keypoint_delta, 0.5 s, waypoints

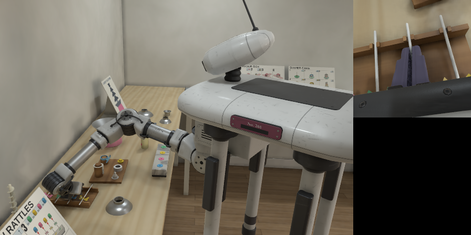R -412 766 1134, 8 64 76, 99 0 -10, 3. Base. Camera 793, 1 35 94, 100 -2 0

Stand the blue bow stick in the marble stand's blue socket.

R530431525488514486479514490 B500500500
